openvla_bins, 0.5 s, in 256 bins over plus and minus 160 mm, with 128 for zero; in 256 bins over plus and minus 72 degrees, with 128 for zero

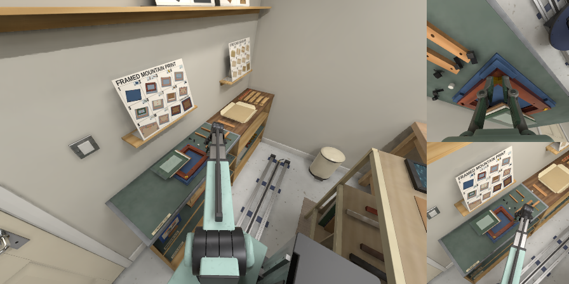R -39 77 1081, -27 72 63, 19 69 -70, 17. Base. Head -56 42. Camera 841, 0 -74 -67

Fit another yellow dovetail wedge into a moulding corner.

124 129 129 132 144 111 0 128 128 128 128 128
